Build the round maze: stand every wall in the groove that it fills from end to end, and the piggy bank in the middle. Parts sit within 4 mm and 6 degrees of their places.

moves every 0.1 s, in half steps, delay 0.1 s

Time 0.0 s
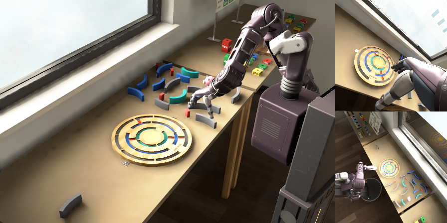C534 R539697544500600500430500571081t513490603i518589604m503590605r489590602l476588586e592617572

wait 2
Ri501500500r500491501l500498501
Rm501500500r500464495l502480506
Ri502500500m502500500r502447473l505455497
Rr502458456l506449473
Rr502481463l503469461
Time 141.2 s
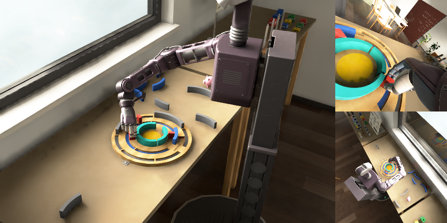C534 R472750574501600498520498402009t513528605i520550606m505550605r492533552l484530549e512693639

R500504500
hold
R502500498
hold
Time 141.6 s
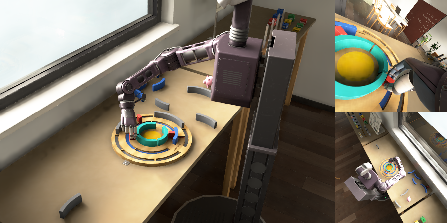C534 R472751574501600498520498402009t513528605i520550606m505550605r492533552l484530549e512693639

hold
R502502498t501512497i499494498m500495498
Rt500504499i500498499m500498499
Rt500499500i500501500m500501500
R500496498t500497500i500503500m500503500
R500472498t500495500i500505500m500505500e494480509
R502450502t500491500i500510500m500509500r500500501l499501500
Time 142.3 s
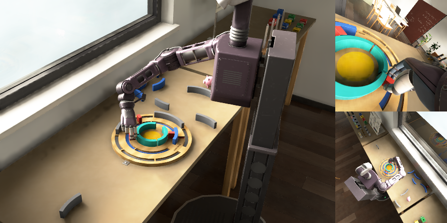C534 R472749574501600498520498402016t512525605i521553606m505553605r492533552l484530549e512692640

R505458513500506500500t500494500i499508500m500507500r500500502
R507480529500514500500i499504500m500504500
R510492555500524500500l500501500
R514492577500532500500r500500501
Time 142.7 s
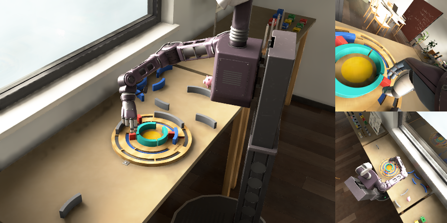C534 R473744581501600498510498401029t512519605i520560606m505560606r492533554l483531549e515689649

R516492587500536500500l500501500e552484584
R518492588500538500500r500501501
R518492588502538500500l500501501
R516494587502538500500
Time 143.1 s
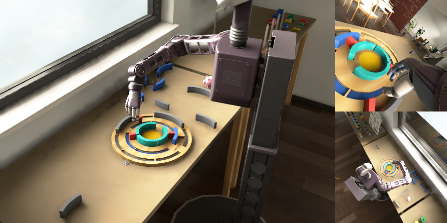C534 R476742599500600498483499401029t512519605i520560606m505560606r492534555l482532549e527685665

R516494588502538500500
R516494588500536500500
R516494587500536500500
R516494588500538500500e565480541
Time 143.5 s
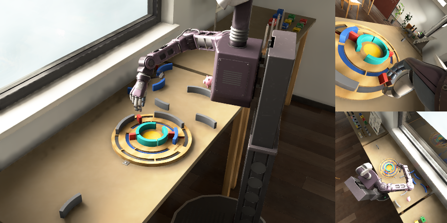C534 R480741618500600499457499410029t512519605i520560606m505560606r492534555l482533550e541683677

R516496587502538500500e564476537
R516496587502538500500e565478533
R516496587500538500500e562482527
R516498587500536500500e561482523
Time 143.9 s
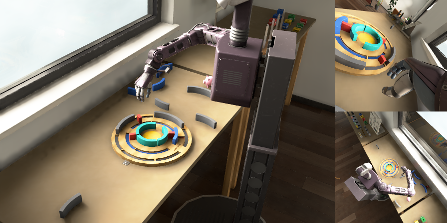C534 R483740637499600499434499425029t512519605i520560606m505560606r492534555l482533550e555678683

R516498587502536500500
R516498588502538500500
R516498588502538500500
R516500588500538500500
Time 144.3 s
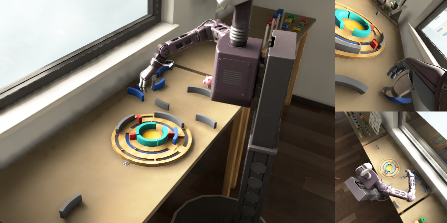C534 R487740656499600500416499445029t512519605i520560606m505560606r492534555l482533550e566675687

R516502588500538500500
R514502589502538500500
R514502589502538500500
R516502587500538500500
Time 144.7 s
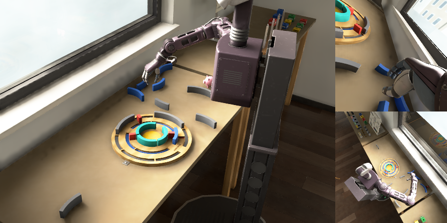C534 R490740675500600500405499470029t512519605i520560606m505560606r492534555l482533550e573673688

R516504588500538500500
R516504588502538500500
R516504588502538500500
R514504587502538500500
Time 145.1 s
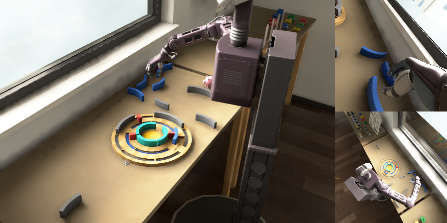C534 R493741694500600500400500498029t512519605i520560606m505560606r492534555l482533550e577672688

R514506587502538500500
R516506588502538500500
R516506588500538500500e492498499
R516506587500538500500
